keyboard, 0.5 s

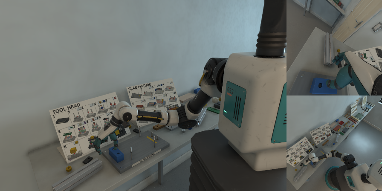R -206 572 780, -1 100 1, -94 0 -35, 62, tips 15 8 124, 24 85 125, 6 85 125, -10 40 66, -21 39 59. Base. Camera 664, -1 35 94, 100 4 0

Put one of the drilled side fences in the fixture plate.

> a36 s29 e19
